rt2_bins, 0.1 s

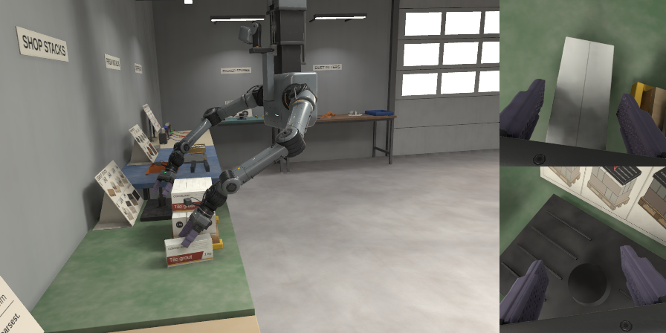R 667 -238 108, 56 35 -75, 53 -85 0, 80. L 656 422 93, 65 -4 -76, -6 -100 0, 80. Base. Camera 875 1823 688, -33 -92 -22, -94 34 -4

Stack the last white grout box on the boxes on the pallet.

0 128 128 128 128 128 128 37 128 128 123 128 128 128 37 128 128 128
